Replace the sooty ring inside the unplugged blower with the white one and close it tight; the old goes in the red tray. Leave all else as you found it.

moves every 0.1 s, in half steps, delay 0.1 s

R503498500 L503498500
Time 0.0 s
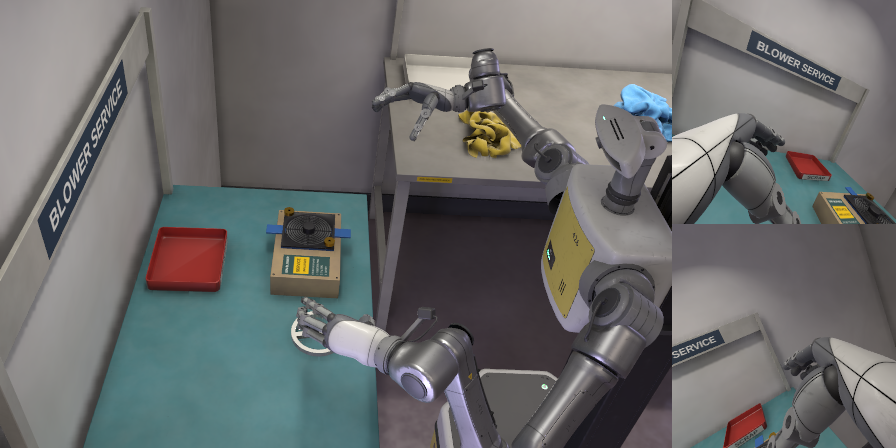C540 R547708591430544444430475567104t509490633i525612635m507613635r489613631e625732676 L512733460482548586597524507103t509510633i525388635m507387635r489387631e597788408

R503494500 L503494500
R503486500e497490500 L503486500e499488501
R503476500e497478500 L501476499e500476503
R503466500e499468499 L501464499e501466501
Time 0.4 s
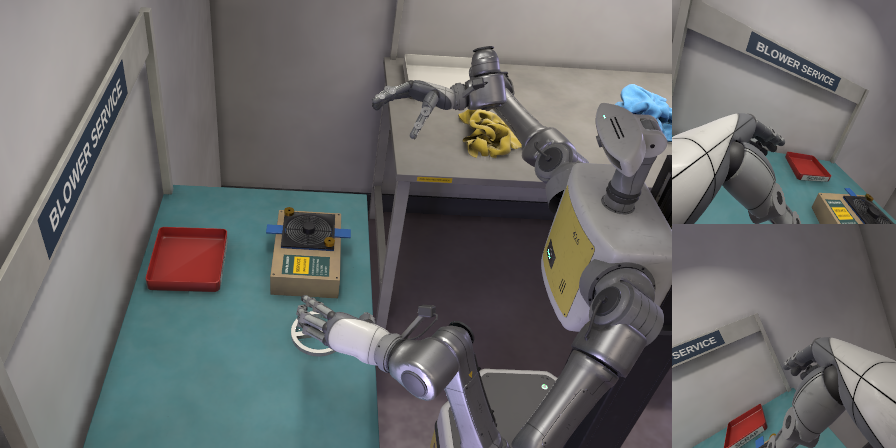C540 R547706591430544444430475567104t509490633i525612635m507613635r489613631e625729676 L512730460482548586597523507103t509510633i525388635m507387635r489387631e596785408

R503456500e497460500 L503456500e499458501
R503446500e496452499 L503446500e494452500
R503444500e496450499 L503446500e493450499
R501452499e496456499 L504452498e497456500
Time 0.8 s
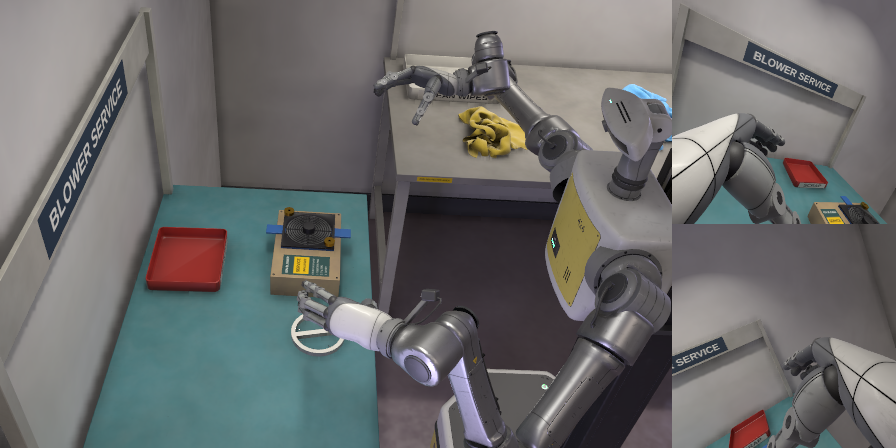C540 R547695592430544444430475567104t509490633i525612635m507613635r489613631e624719675 L512719460482548586597523507103t509510633i525388635m507387635r489387631e596775407

R501458499e497460500 L501458499e499458501
R504460498e499462499 L501458499e499460501
R504462498e499464499 L503460500e499462501
R503458500e497464500 L503458500e499462501
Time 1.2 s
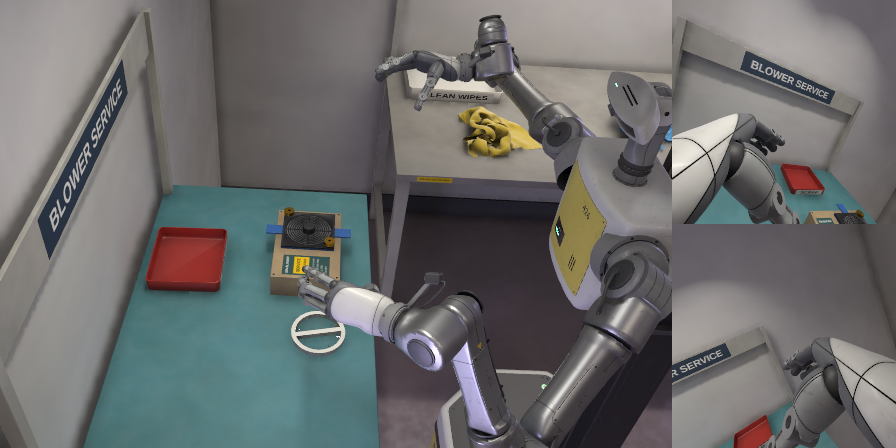C540 R547686591430544444430475567104t509490633i525612635m507613635r489613631e624710675 L512710460482548586597523507103t509510633i525388635m507387635r489387631e596766407

R503460500e497464500 L503460500e500462503
R503456500e497460500 L503456500e499458501
R503456500e497460500 L503456500e499458501
R503458500e499462499 L501460499e500460500
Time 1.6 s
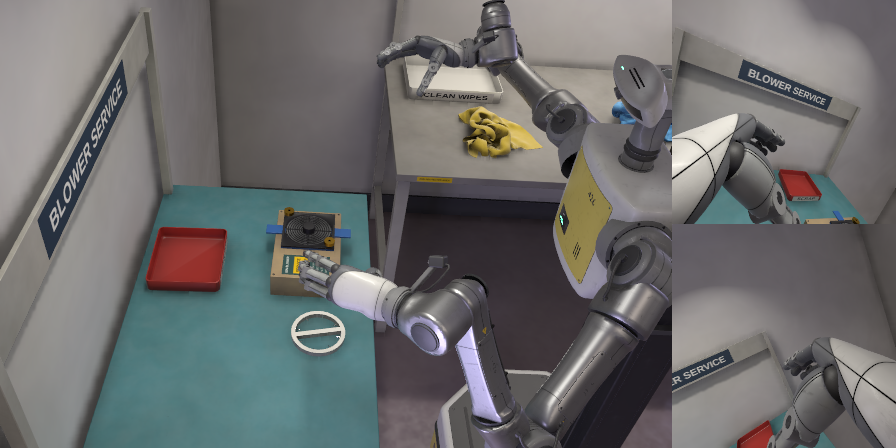C540 R547677591430544444430475567104t509490633i525612635m507613635r489613631e624701675 L512701460482548586597523507103t509510633i525388635m507387635r489387631e596757407

R503462500e499464499 L501462499e501462501
R503458500e499462499 L504458498e499460501
R503458500e497462500 L504458498e499462501
R504462498e497464500 L503460500e499462501
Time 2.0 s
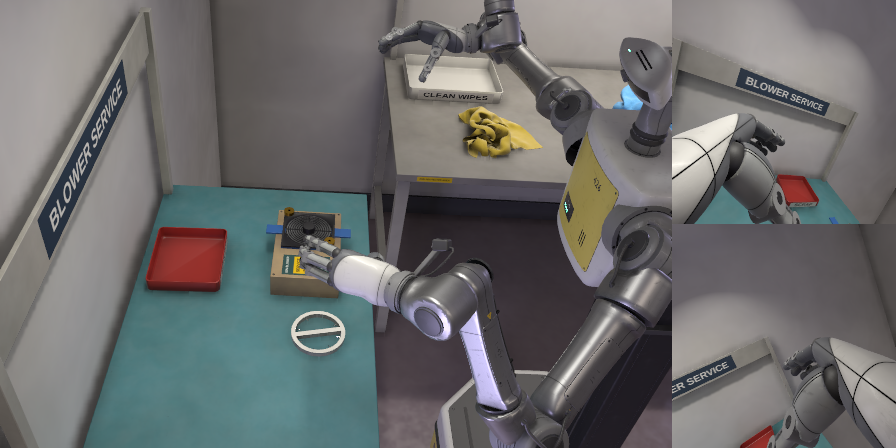C540 R547668591430544444430475567104t509490633i525612635m507613635r489613631e624692675 L513693460482548586597523507103t509510633i525388635m507387635r489387631e596748407

R504464498e497466500 L503462500e500462503
R503470500e500470500 L503470500e504468504
R503480500e500480500 L501480499e504480504
R503490500
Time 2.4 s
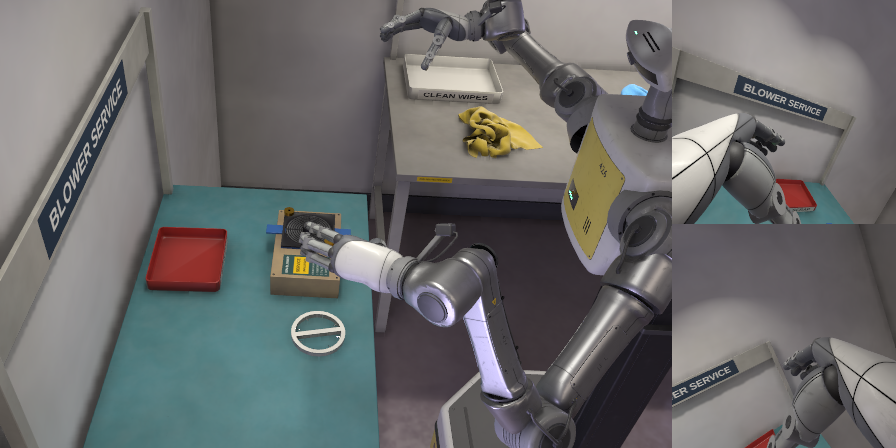C540 R547662591430544444430475567104t509490633i525612635m507613635r489613631e625686676 L512686460482548586597524507103t509510633i525388635m507387635r489387631e597742408

hold
L503498500
hold
hold
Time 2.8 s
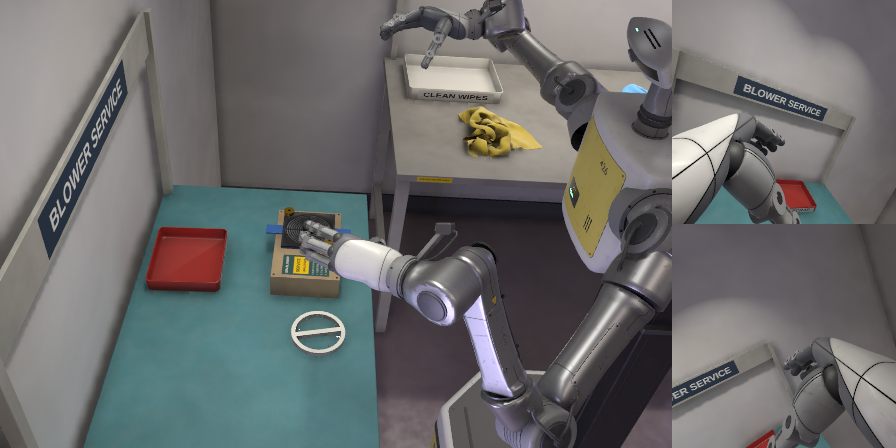C540 R547662591430544444430475567104t509490633i525612635m507613635r489613631e625685676 L512686460482548586597523507103t509510633i525388635m507387635r489387631e597742408

B500501500
B503509500
B509522500
B514535500
B517545500
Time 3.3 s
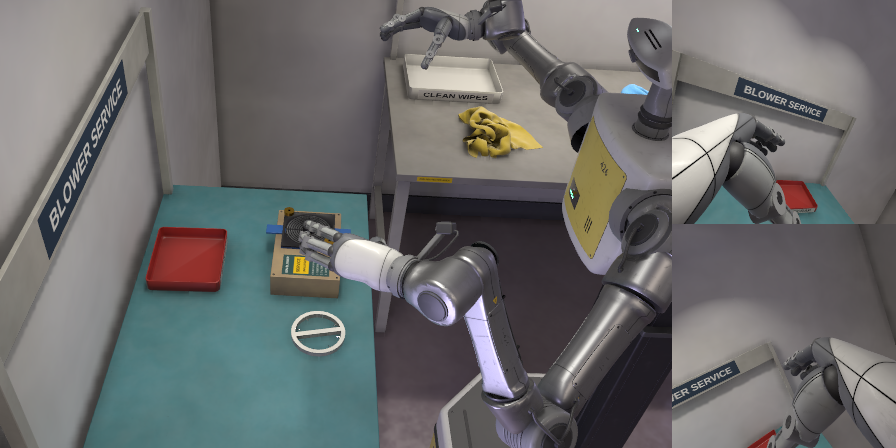C540 R545662587430543443430475567104t509490633i525612635m507613635r489613631e621685667 L511685456482549585597524507103t509510633i525388635m507387635r489387631e593742399

B519552500
B520554500
B519550500
B517542500
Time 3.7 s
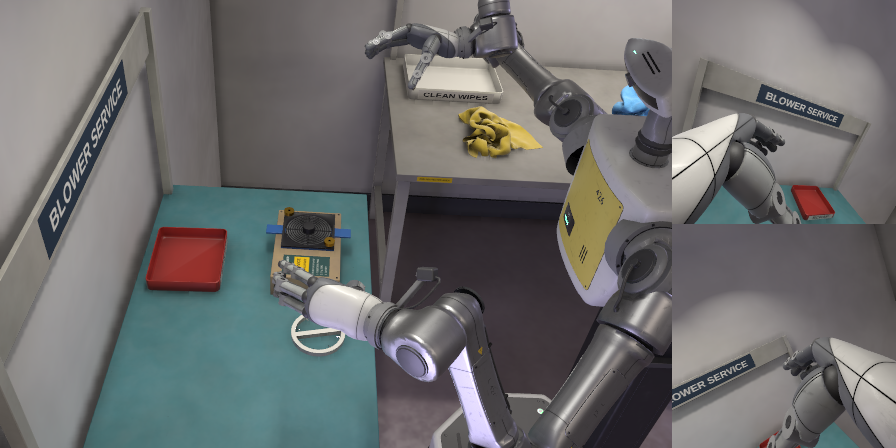C540 R535662562430544444430475567104t509490633i525612635m507613635r489613631e613685644 L501687430482548586597523507103t509510633i525388635m507387635r489387631e585741377

B512532500
B507518500
hold
hold
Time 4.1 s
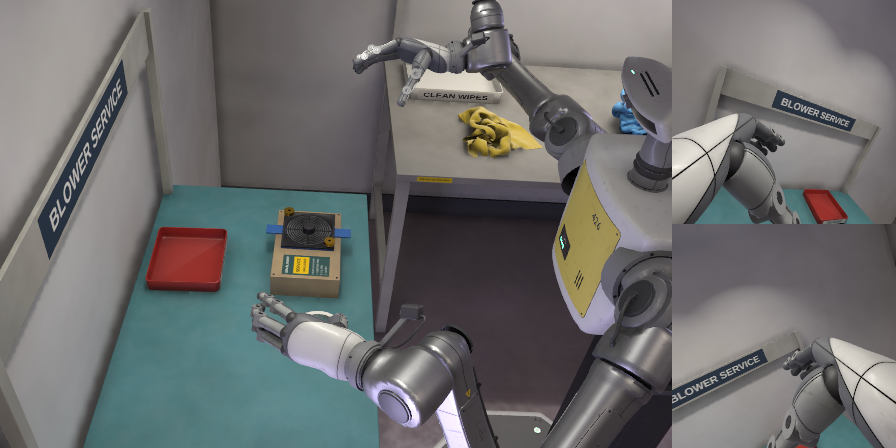C540 R530661549430544444430475567104t509490633i525612635m507613635r489613631e609686635 L496687418482548586597523507103t509510633i525388635m507387635r489387631e581741367

hold
hold
hold
hold
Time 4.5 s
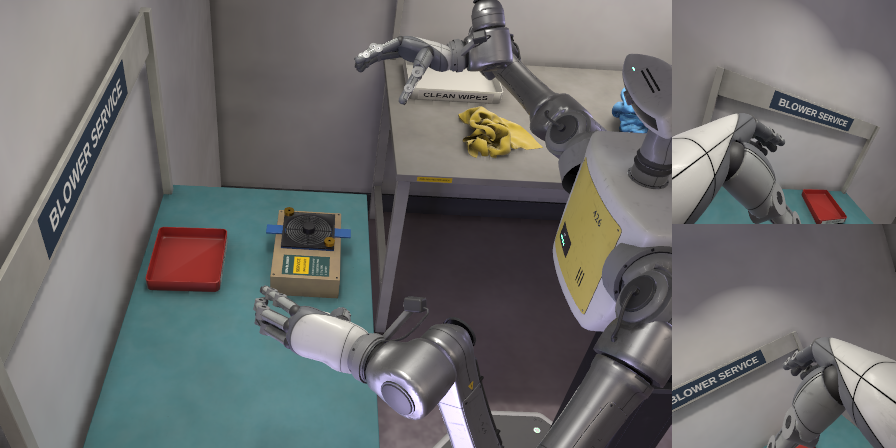C540 R531662552430544443430475567104t509490633i525612635m507613635r489613631e609685636 L497686421482548586597523507103t509510633i525388635m507387635r489387631e581741368

hold
hold
hold
hold
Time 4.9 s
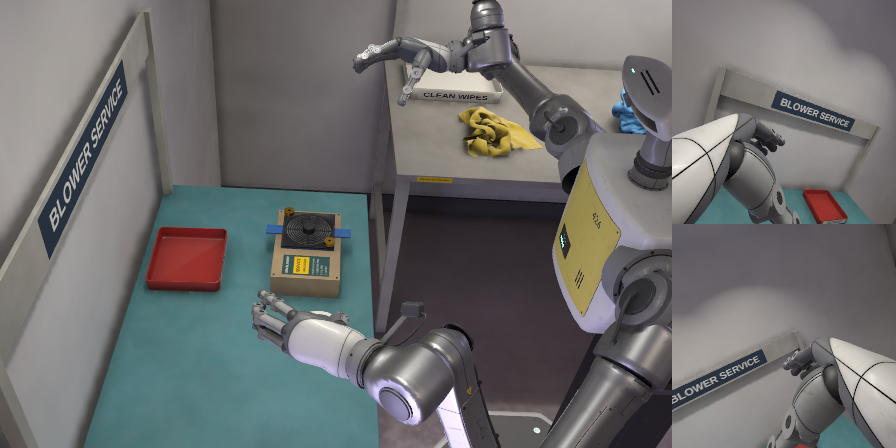C540 R531662551430544444430475567104t509490633i525612635m507613635r489613631e609685635 L497686420482548586597523507103t509510633i525388635m507387635r489387631e581741368

hold
Li498500500m499513501r500507501
Li495500500m498546486r499535497
Li493500500m499557464r499565471
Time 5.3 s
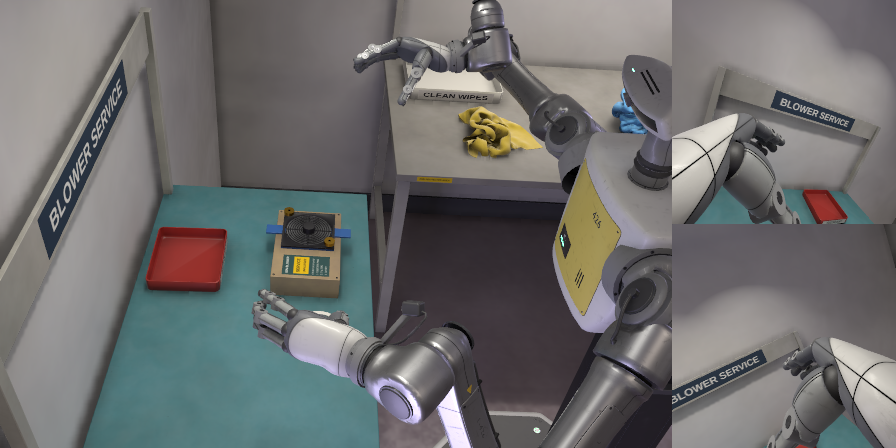C540 R531662551430544444430475567104t509490633i525612635m507613635r489613631e609685636 L497686420482548586597523507102t509510633i524387635m506396636r489392632e581741368

Li494500500m501546452r500557448
Lm501520464r500529447
Lr501506473
Lm501502493
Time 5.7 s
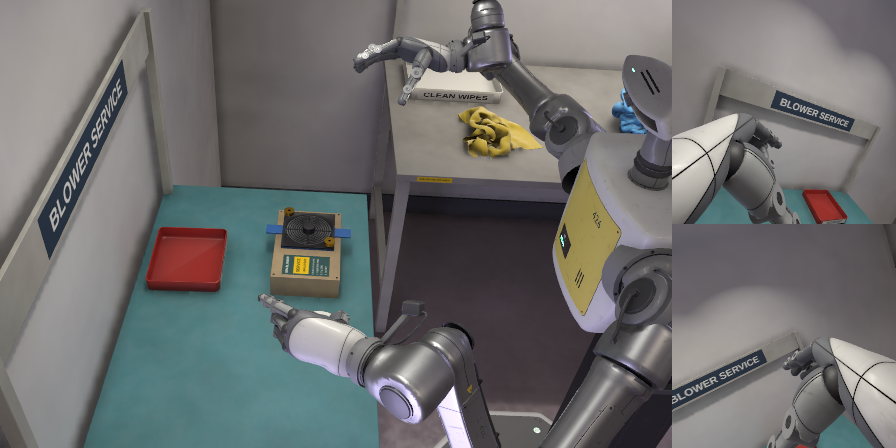C540 R531662551430544444430475567104t509490633i525612635m507613635r489613631e609685636 L497686420482548586597523507073t509510633i517388634m506452586r488456578e581741368

Lm501500495r501500496
hold
hold
hold
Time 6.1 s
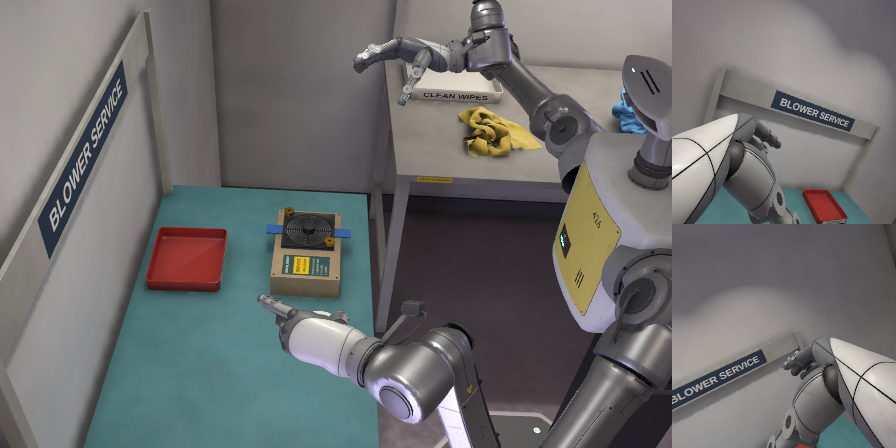C540 R531662551430544444430475567104t509490633i525612635m507613635r489613631e609685636 L497686420482548586597523507073t509510633i517388634m507453580r489457572e581741368

Ri499500500m500496500
Ri497500500m499475496r499483501
Ri494500500m499446477r499454491
Ri493500499m500444458r500435460
Rm501466455r501452443
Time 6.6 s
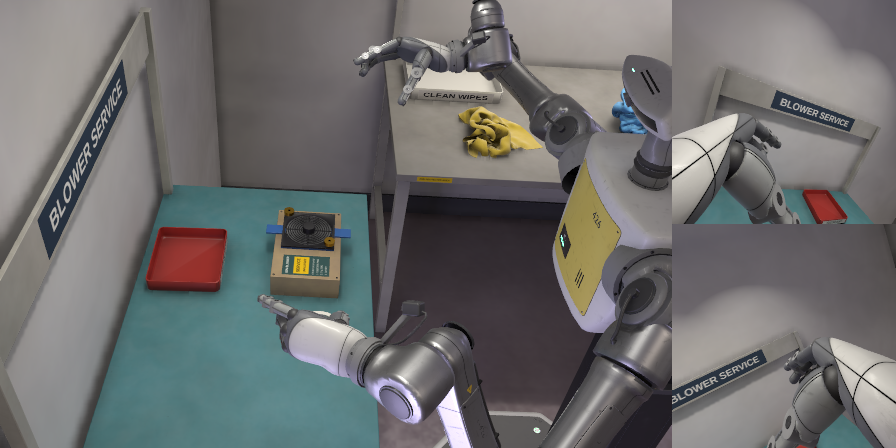C540 R531662551430544444430475567085t509490633i520612635m506569622r488578627e609685636 L497686420482548586597523507073t509510633i517388634m507453580r490457572e581741368

Rm501488473r502480454
Rm501497490
Rm500499494r501500494
hold
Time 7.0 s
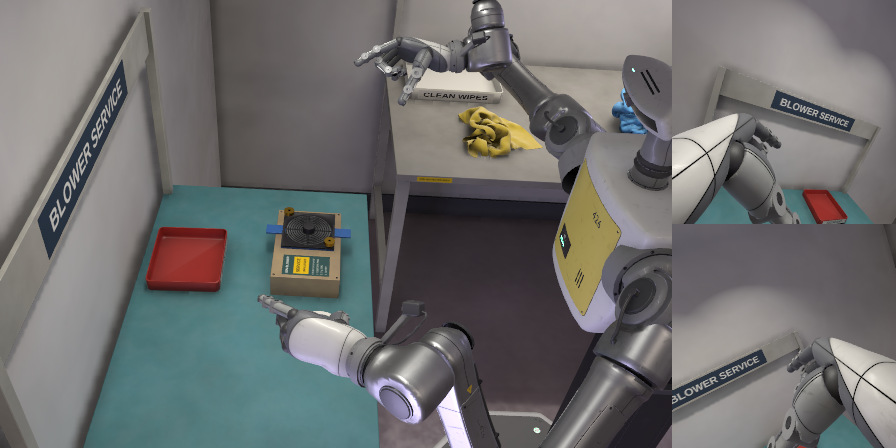C540 R531662551430544444430475567074t509490633i517612634m507547585r489543573e609685636 L497686420482548586597523507073t509510633i517388634m507453580r490457572e581741368

Rm500500496
hold
hold
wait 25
R497506503489494492500t501505501i500491502 L503502511497502500500t501495501i500508501
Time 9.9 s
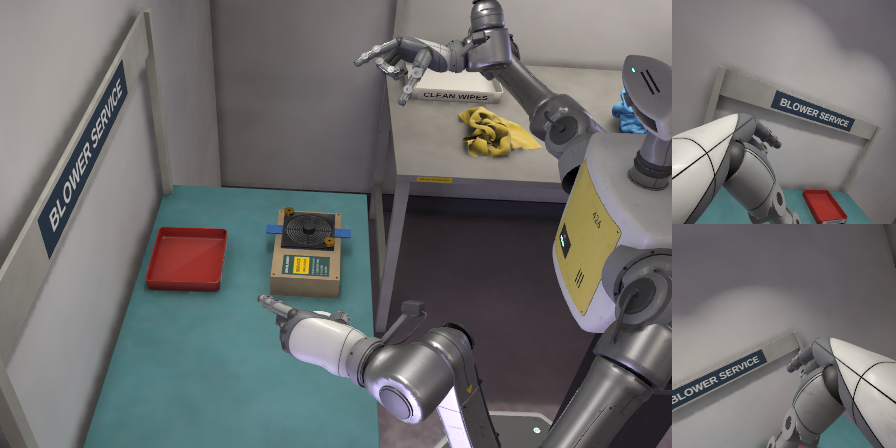C540 R531662551430544444430475567074t509490633i517612634m507547580r490543572e609685636 L497686420482548586597523507073t509510633i517388634m507453580r490457572e581741368

R490516507477486483500t501508501i499488502 L505508524494506503500t501492501i499511501
R486524512467480477500t502511500i500486501 L506510531493508504500t502489501i500512501
R485528516461478474500t502510500i500489500 L506512534492508503500t502490500i500510500
R482530516456478471500t502510500i500490500 L506512539492508503500t502491500i500511500
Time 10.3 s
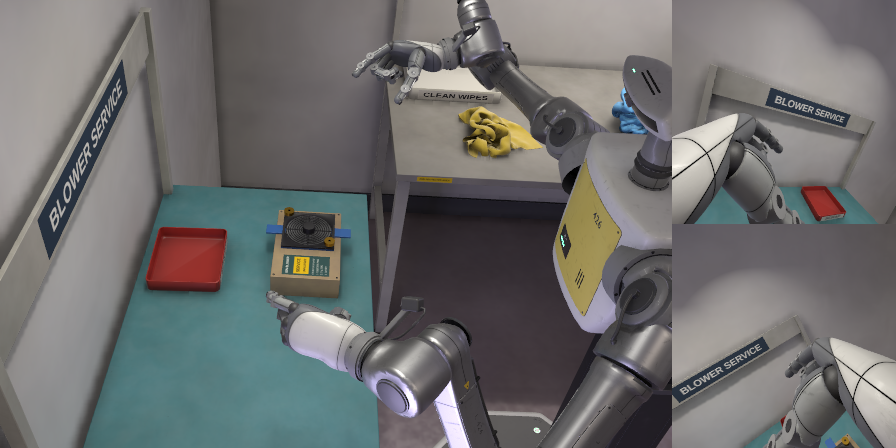C540 R529665552443540428421498561056t510500634i516598636m507547580r490543572e610699635 L497688425485551584597526502057t510500634i516401635m507453580r490457572e580742369

R482532513454478470500t502509500i500490500 L507516545490510504500t502491500i500511500
R480534512453478468500t502510500i500496500e485586475 L508518547487510505500t502490500i500505500
R480536512451478467500t502509500i500496500e478584468 L508518549487510505500t502490500i500505500
R482536510451478467500t501504500i500496500 L510518551489512503500t500497500i500506500
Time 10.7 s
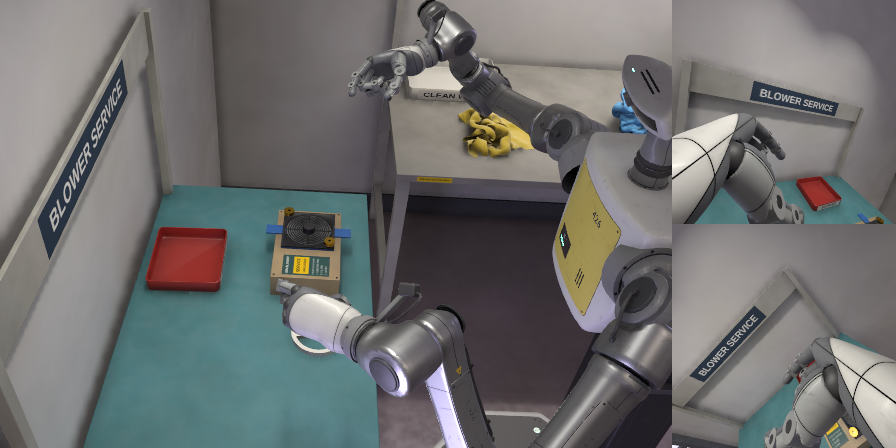C540 R525672555465522409416537541039t512512634i516588636m507547580r490543572e608717630 L499693435489558581596528493039t512488634i516412635m507453580r490457572e578742372

R480536509453480466500t501502500 L510518551489512503500t501482497i502524496m500500497r500500497
R482536507453482466500t500501500i500498500 L510516551489512506500t500501500i500501500m499500500r499500500
R485536507453484466500t500502500 L508516549489512506500t499502500i499496500m500500501
R486534506453486463500t500501500i500496499r500500499 L510518551487512505500t499506501i499488502r500500501
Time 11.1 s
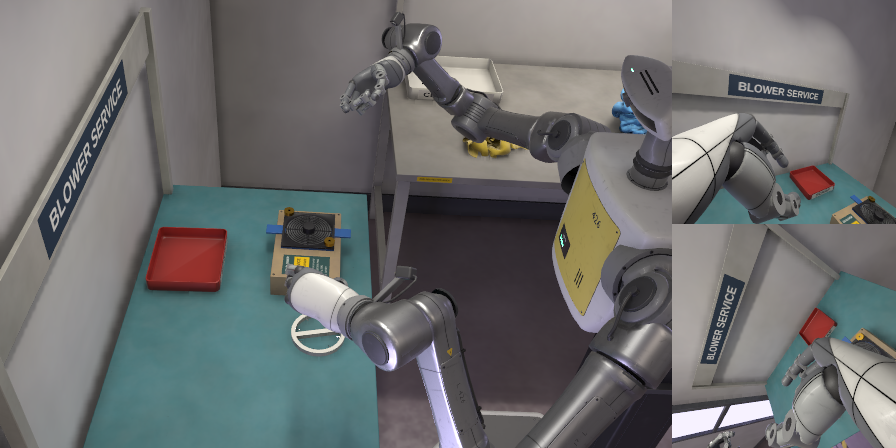C540 R521680557481493402426567509034t513516634i516584636m507547580r490543572e605731623 L500697447494565576594530482025t514480634i517423635m507453579r489457571e574742375

R486534506453488463500t500509499i501489498m500500497r500500497 L508518552487512505500e481498526
R487534505454490461500t500501500i500501500m500499500r499500500 L507518551487512505500i500498500e481500529
R489534503455492460500t500499500m500500501 L510518551489512506500
R489532503455494460500r500500501 L510518551489512506500
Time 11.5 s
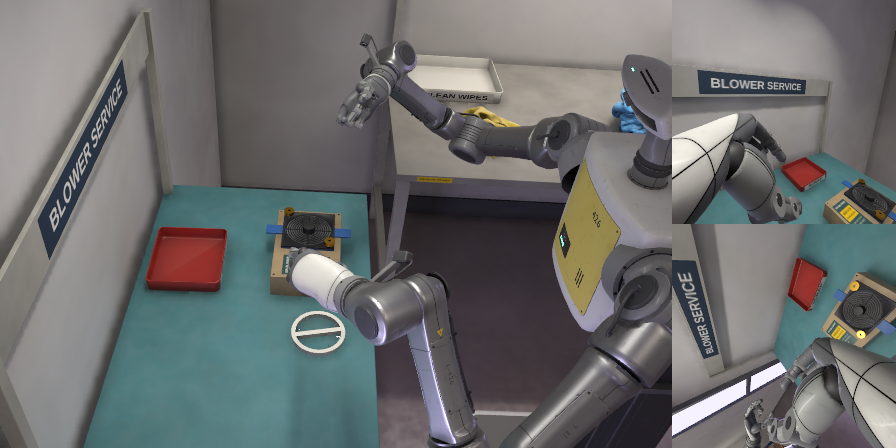C540 R518686559483463409450583476027t514520634i517580635m507547579r489543571e604742616 L501702458499572569590531470033t513483634i516415635m507453580r489457571e570741380

R490530502457496458500 L510518551487512505500
R490530502455498457500 L510518551489512503500
R492530503455498457500 L510518551487512505500
R493530502458500457500 L508518549487510505500
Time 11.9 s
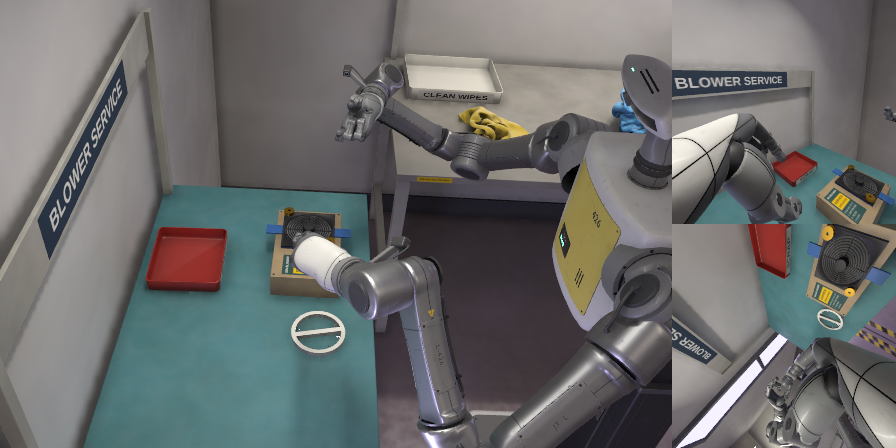C540 R514692561469441425478581446032t513517634i516584635m507547580r489543571e607751609 L503707470502578562586530459033t513483634i516415635m507453580r489457571e566740385

R493528502458502457500 L508518552489510506500
R493526502457502456500 L510518551489512506500
R493526502458502454500e519534471 L510516551489512503500
R494526500459504456500e522530477 L510518551489512503500
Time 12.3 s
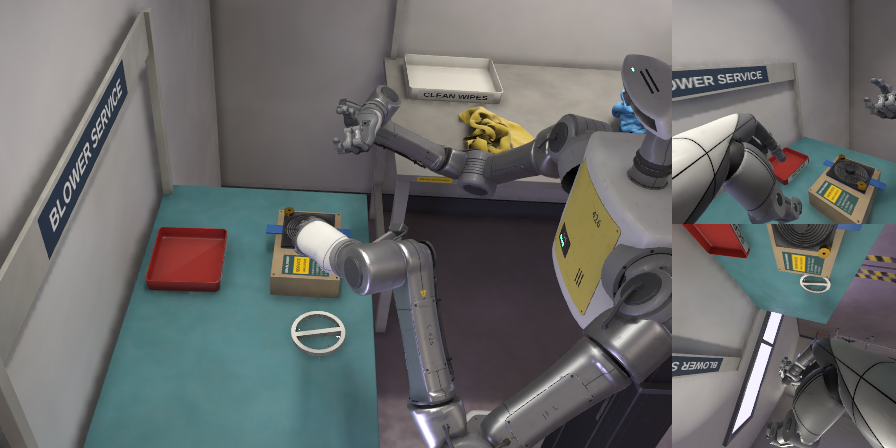C540 R511699563447434446503562421032t513517634i516584635m507547580r489543571e612759604 L505711481504584554581529449033t513483634i516415635m507453580r489457571e562738391

R493522499459506456500e525524483 L508518549489512506500
R494522500459506453500e528518488 L510518551489512506500
R494522500461508454500 L511516552489512506500
R493520502461510454500 L510518551487510505500
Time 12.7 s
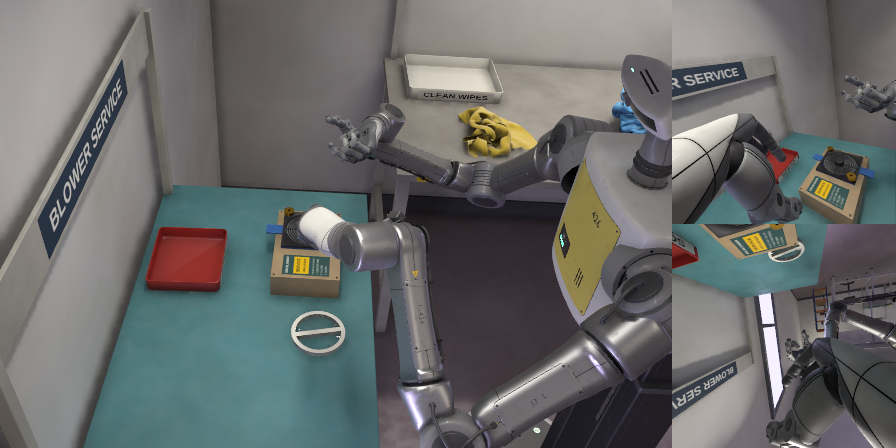C540 R508705564423444469516531406032t513517634i516584635m507547580r489543571e619763601 L506716493506589546575526439033t513483634i516415635m507453580r489457571e557736398

R493520502462510453500 L508518552487510505500
R493520502462510453500 L510518551489512506500
R490520502462512453500 L510518551489512506500
R490518502464514454500 L508518549487512505500
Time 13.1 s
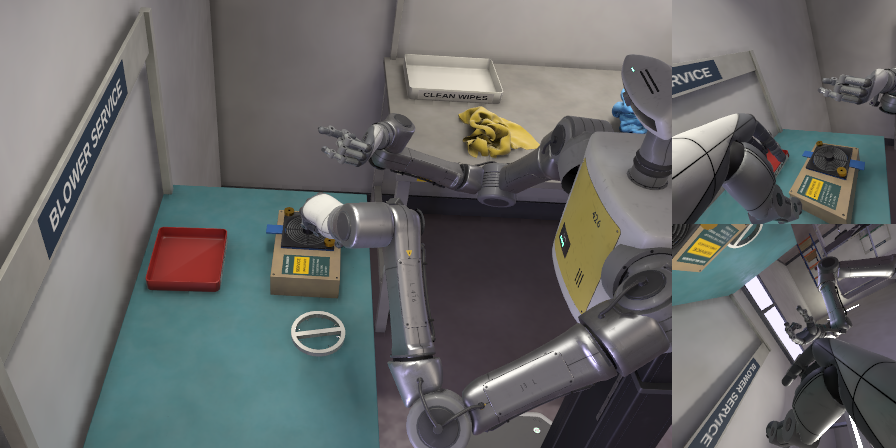C540 R505711566405470489512496401032t513517634i516584635m507547580r489543571e626761606 L508721504506593537568523430033t513483634i516415635m507453580r489457571e553733406

R490516502464514454500 L510518551487512505500
R490516502465516453500 L510518551489510506500
R487516502466516451500 L510518551490510504500
R487516502466518451500 L510518551490512504500
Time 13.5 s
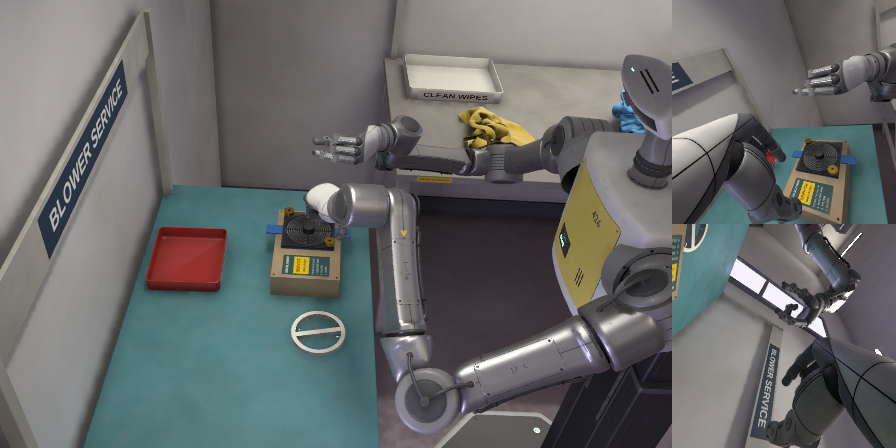C540 R501717567400504505494468405032t513517634i516584635m507547580r489543571e627743622 L509726516506596527561518423033t513483634i516415635m507453580r489457571e550730415

R486516500466520451500 L510520551489512506500
R484516502468520450500 L510520551489512506500
R483516506471522450500 L510518551487510505500
R483516509474524450500 L510518551487510505500
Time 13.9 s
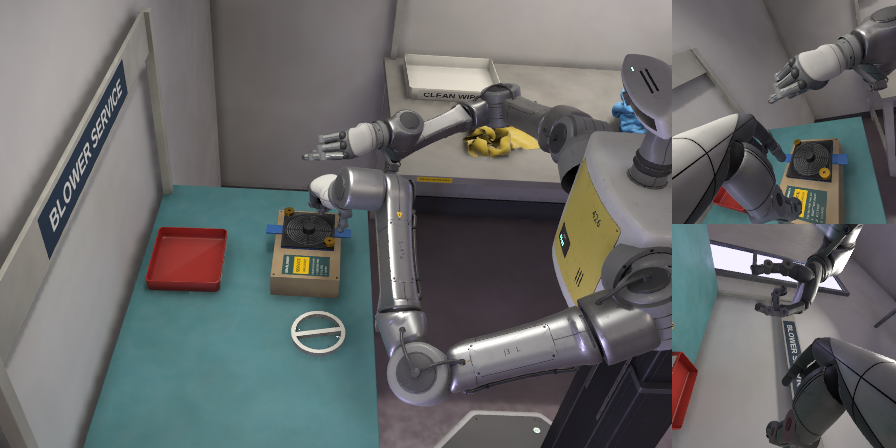C540 R498723569410543513466452419032t513517634i516584635m507547580r489543571e618708636 L511731527505598517553512416033t513483634i516415635m507453580r489457571e547726425

R483516509474526450500 L510518551489512506500e490474545
R482516507474526450500 L509522548490512504500e487464534
R480518506475526448500 L509526545490510504500e491470536
R479518508475528448500 L509532539492510506500
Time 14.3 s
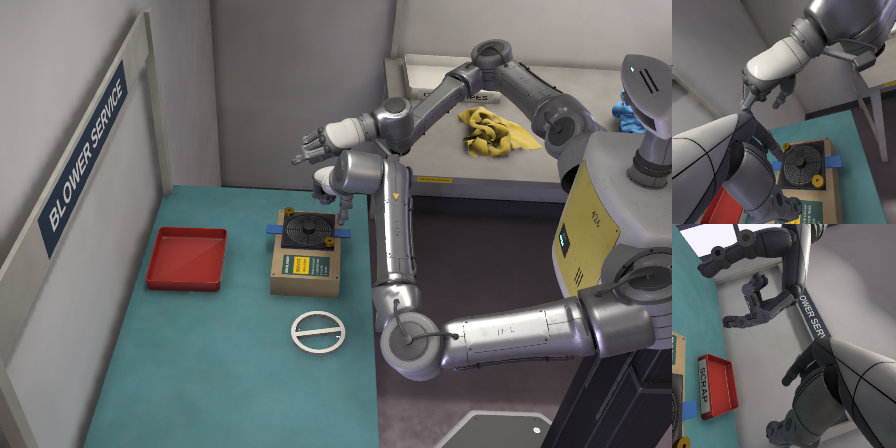C540 R494729571436575516434456439032t513517634i516584635m507547580r489543571e608688635 L512736538503600508545505411033t513483634i516415635m507453580r489457571e545719434

R480518506476528450500 L509536537493508504500
R479520505478528451500 L508538530494506503500
R479522505478528451500 L506540523496506502500
R482534505481524454500 L505542513497504503500
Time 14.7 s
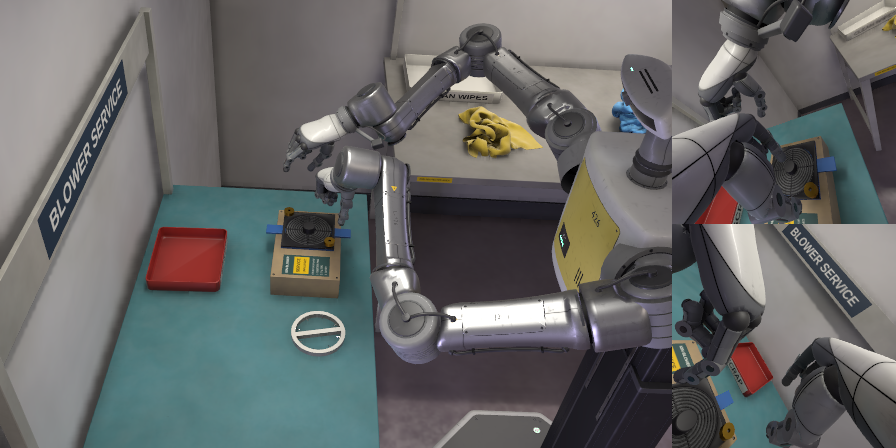C540 R490735574472596510410477463032t513517634i516584635m507547580r489543571e596680631 L513744546501600502539501408033t513483634i516415635m507453580r489457571e546720441

R484548502484520462500 L504542507
R489564500490516473500 L504534504
R496574502494510486500 L504526501500500500500
R500562500497504494500 L503520500
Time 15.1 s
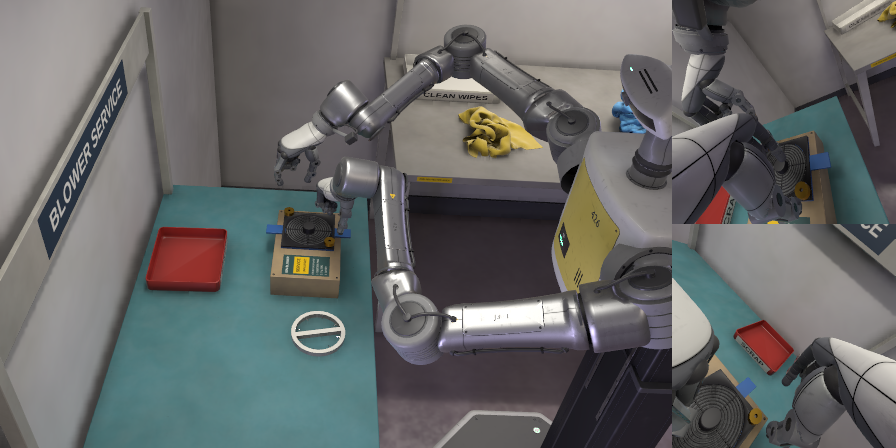C540 R488748574499600501403499477032t513517634i516584635m507547580r489543571e588684627 L514753548500600500538500408033t513483634i516415635m507453580r489457571e548724442

R504542498 L503516500
R503520497 L503508497
hold
L503498497
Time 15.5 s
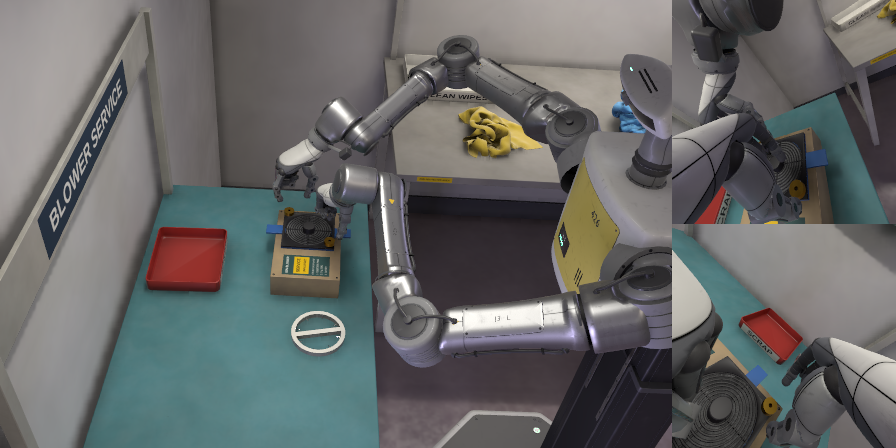C540 R488757575500600500402500478032t513517634i516584635m507547580r489543571e588688626 L514756548500600500538500408033t513483634i516415635m507453580r489457571e549725442

hold
R503498497
hold
L503496497
L503496494
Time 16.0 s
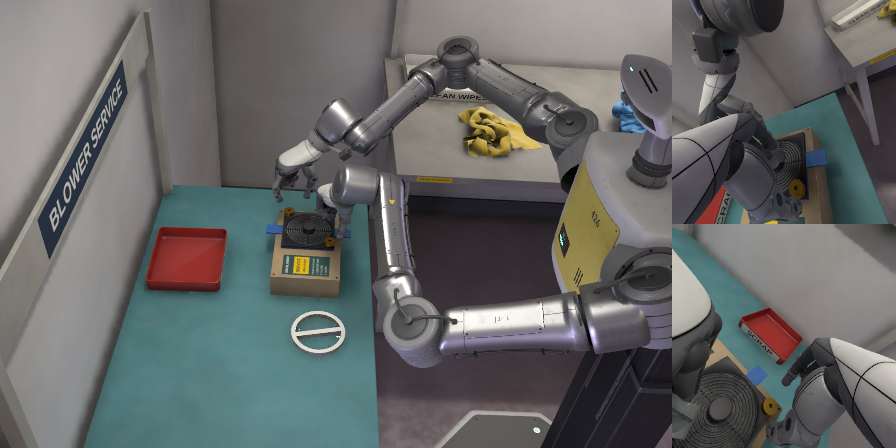C540 R488757574500600500402500478032t513517634i516584635m507547580r489543571e588688626 L514756548500600500538500408033t513483634i516415635m507453580r489457571e549725442

L503496494
hold
hold
R499506499t500502500i500498500 L499508499t500498500i500502500
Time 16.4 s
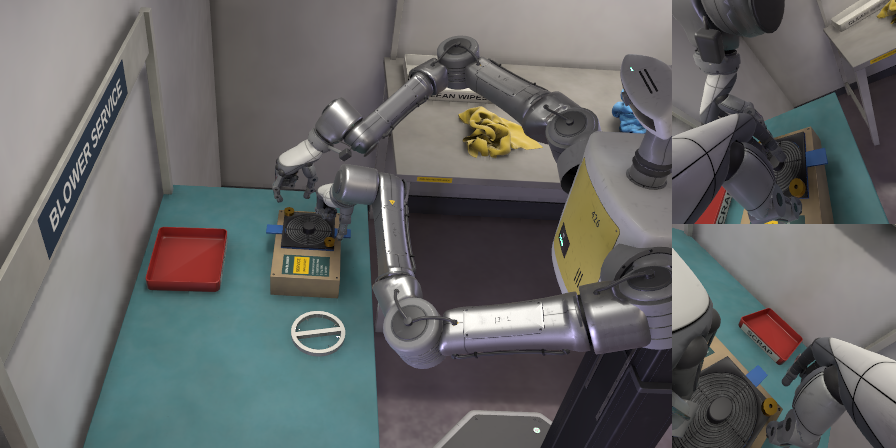C540 R488757574500600500402500478032t513517634i516584635m507547580r489543571e588688626 L514756548500600500538500408033t513483634i516415635m507453580r489457571e549725442

R494518500t501505500i500495500 L496518499t501495500i500505500
R494526500 L493526499
R494526500i500495500 L491528497499500501500t501496500i500505500
R496524499t501503500i500495500 L494524497t501496500i500505500
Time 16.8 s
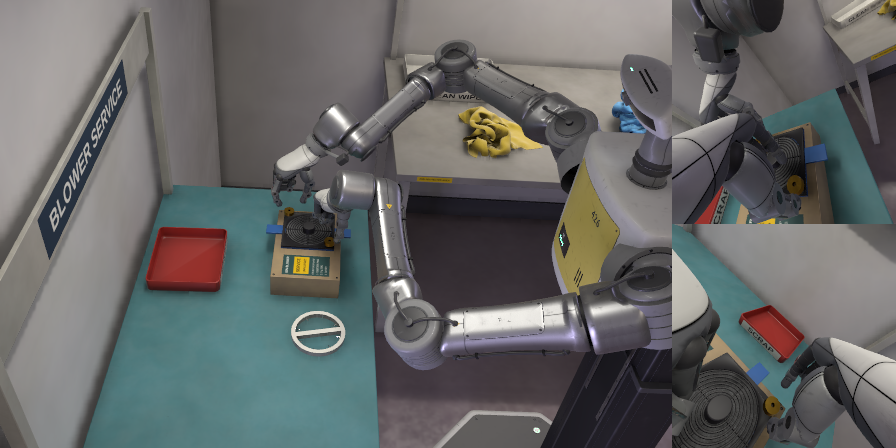C540 R486762575500600500402500478025t514522634i517579635m507547580r489543571e586691625 L512762548500600500538500408025t514478634i516420635m507453580r489457571e550727443

R499520499i500495500 L497520497
R501516499t501503500i500495500 L500518497t501496500i500504500
R501514499t501503500i500495500 L501516499t501496500i500504500
R501510499t501503501i500495500 L501512499t501496500i500504500
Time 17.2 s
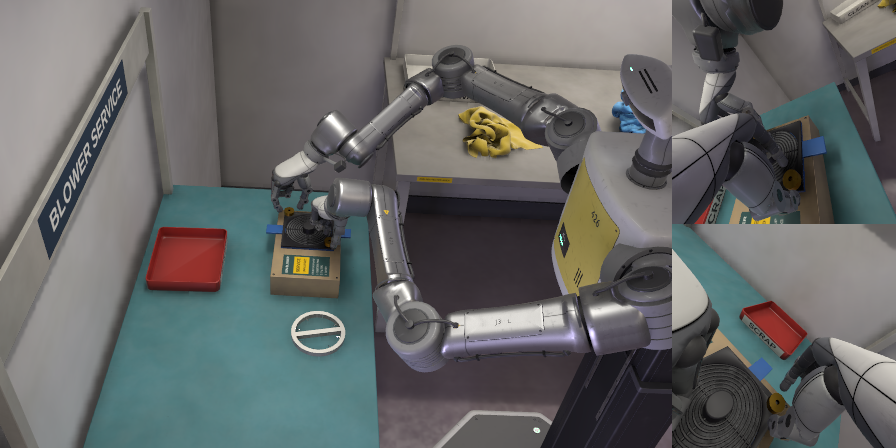C540 R486766575500600500402500478019t514525634i517573636m507547580r489543571e585694625 L511766548500600500538500408018t515474634i517425635m507453580r489457571e551729443

R501506499t501503501i500495500 L501508499t501496500i500505500
R503504497t501504500i500495500 Lt501496500i500505500
Rt501506500i500494500 L503500497t501496500i500505500
R503498497t501506500i500499500 Lt501496500i500502500
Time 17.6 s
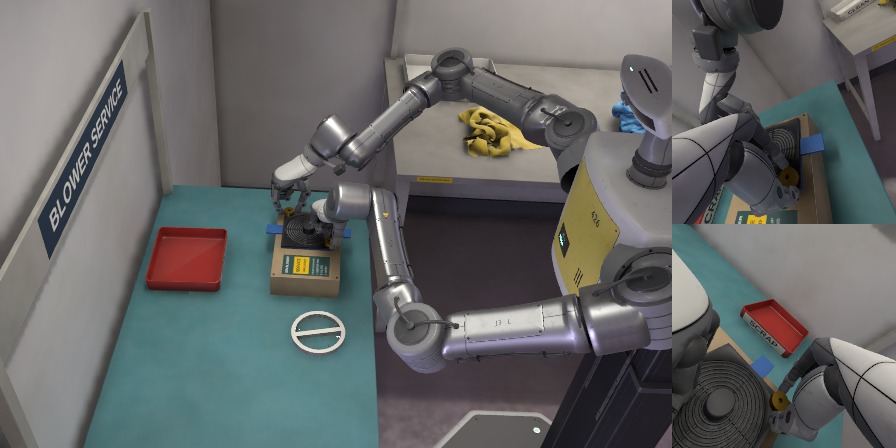C540 R486768575500600500402500478012t515530634i517569636m507547580r489543571e585695624 L511768548500600500538500408012t515469634i517430636m507453580r489457571e551730443

Lt500498499i500503499
Rt500504499i501492498 Lt500492498i501510497m500500498r500500498
Rt501509497i502485496m500500497r500500497 Lt501486496i502516495m500500496r500500497
Rt501516495i503479493 Lt501484495i503518494r500500497
Rt501517494m500500496r500500497 Lt501484495m500500497r500500497
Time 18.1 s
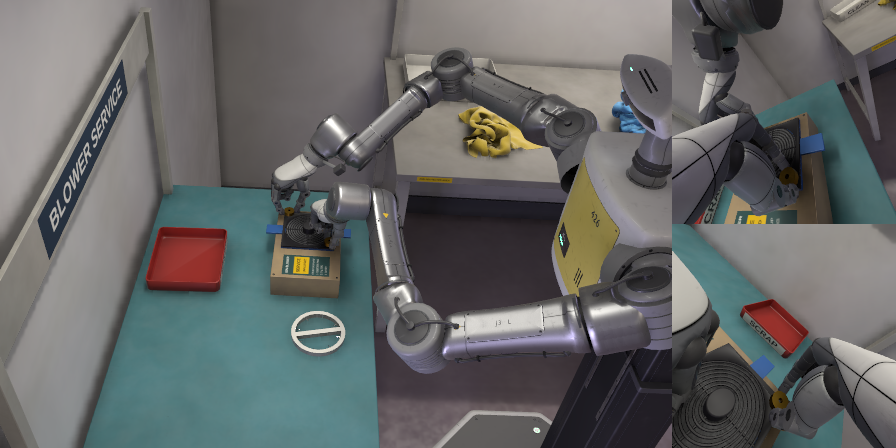C540 R485768575500600500402500478010t515532634i517568636m507547578r489543569e585695624 L511768548500600500538500408009t516468634i517432635m507453577r489456568e551730443

R504498498501486499500t501517495m500500497r500500497 L503496497500486500500t501484496m500500497r500500497
R504498498501458499500t501516495m500500497r500500497 L503496497500458500500t501484496m500500497r500500497
R504498498500442500500t501516495m500500497r500500497 L503498497500442500500t501484496i502517495m500500497r500499497
R504496498500444500500t501516495m500500497r500501497 L503498497501442501500t501484495m500500497r500499497
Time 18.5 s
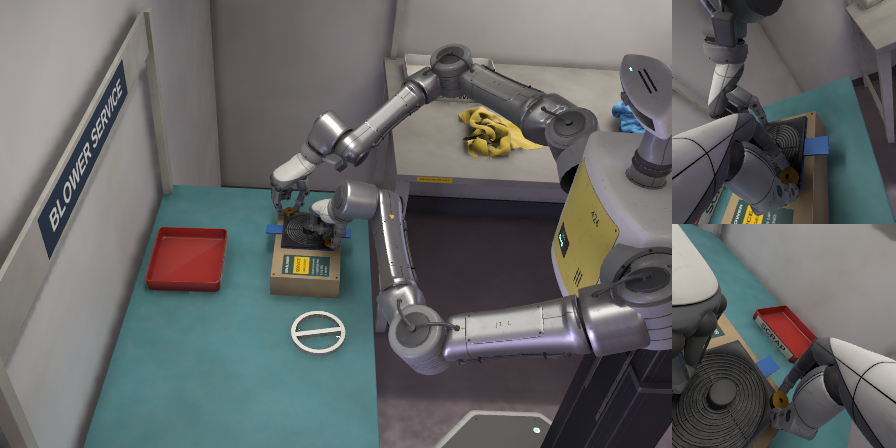C540 R485768575500600500411500454009t516532634i517568636m507548574r490543565e584690624 L511768548500600500561500420009t516467634i517431635m507452574r489456565e554734445

R503496500500446500500t501516495m500500497r500501497 L504498498501446501500t501484495m500500497r500499497
R503496500500444500500t501516496m500500497r500501497 L503498497499446501500t501485495m500500497e505496530
R504498498500440500500t501516496m500500497 L504498498497440500500t501485495m500500497r500499498e491470530
R504498498501434499500t501516495m500500497r500501498 L503498497499434501500t501485495m500499497e485456536
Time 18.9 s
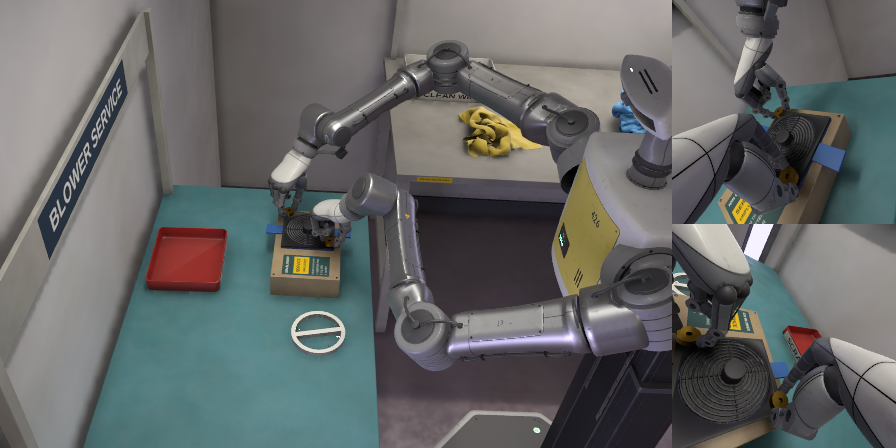C540 R485768575500600500438500421010t515532634i517567636m507548571r489545562e579690621 L511768548500600500588500453009t516467634i516431636m507452570r489455561e555734451

R504496498500444500500t501516495m500501497 L503498497499446501500t501485496r500499499e489460531
R504496498500472500500t501516495r499502499 L503496497500474500500t501485496i503518494r500499499
Rt501516495 L503496497500494500500t501485496
R504496498501498499500t501516495 Lt501485495
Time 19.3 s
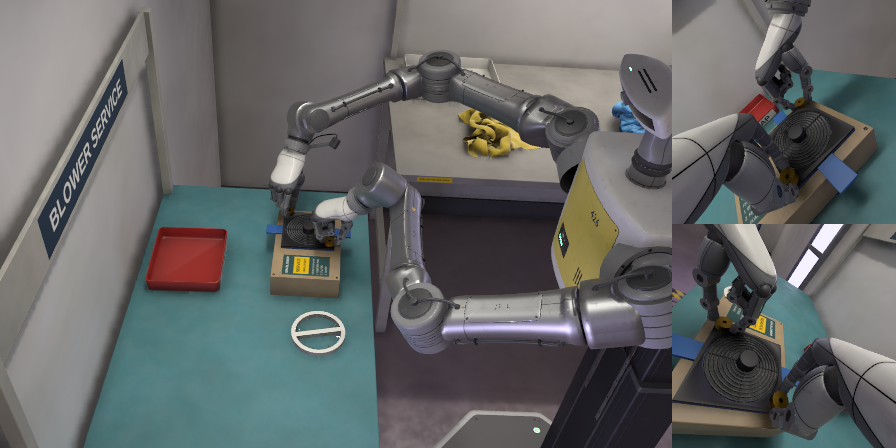C540 R486768575499600500460500409010t516532634i516568636m507549568r489547560e576693618 L511768548500600500597500476010t516467634i517431635m507451568r489454560e554729454

Rt501516495 Lt501485495
Rt501516495 Lt501485495
R503496500500502500500t500508498i501490497 Lt500492498i501509498
R503496500500504500500t500499500i500499500 L504498498500504500500t500500501i500500501e493488499
R503496500500506500500i500501500 L504498498500506500500t500501500i500499500e487478496
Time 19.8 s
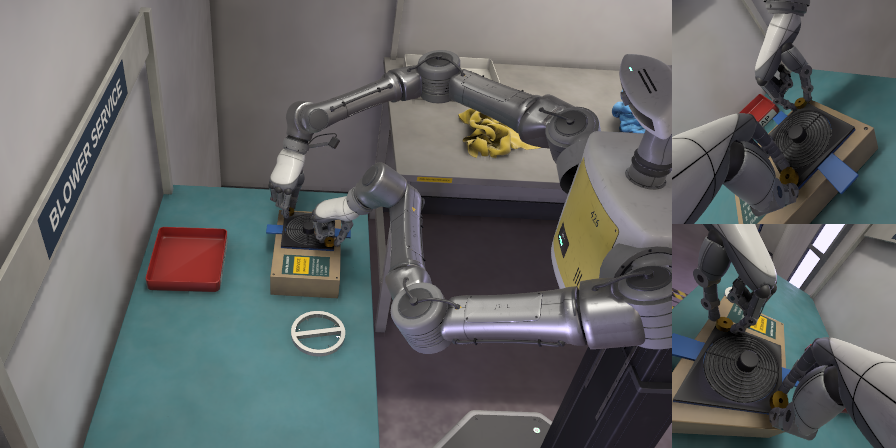C540 R486768575500600500459500409011t515532634i516568636m507549568r488547560e576693618 L511768548500600500597500476010t516468634i517431636m507451568r489454560e553728454

R501498499500506500500t500499500 L501498499500506500500e487478496
R496498504t500499500i500500499 L506498497500502500500t500501499i500500499e493488499
R483496517501496501500t500499500 L513496495501494499500t500501500i500499500
R481496529501492501500t499495500i500504500m500500501 L514496491501492499500t499504500i500497499
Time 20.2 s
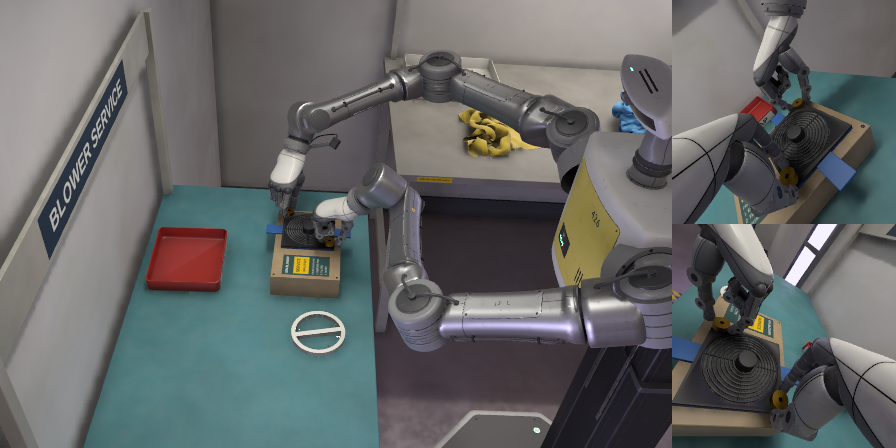C540 R485768576500600500457500410014t515530634i516571636m507549568r488547560e575694617 L512767548499600500596501473013t515469634i516427636m507451568r489454560e551726453

R491496536t499496500i500505500m500501504r500498505 L512498481
R508496532t500498500i500504500m500498507r500499505 L512498476
R523494522m500500506r500499506 L515496476i501504499
R523496505i500499500m500500504r501499506 L521496481i501506499
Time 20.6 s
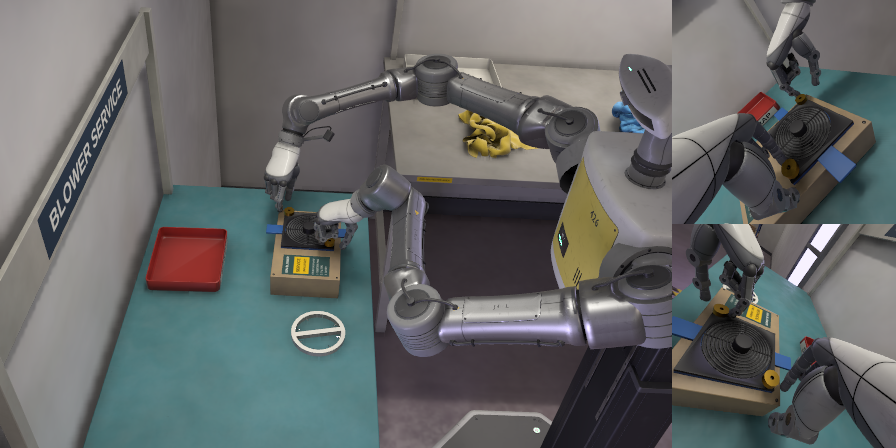C540 R483768584500600500460500408019t515527634i516575636m507548573r489545565e576694618 L514767545500600500597500476020t515473634i516420636m507451568r489454560e551728449

R507498490m500499505 L524498487i501508499
R498498479r500499504 L525498494i501509499
R499498472m499499504r500499502 L528498502i502509499
R505498472i500504500 L527498512i502508499
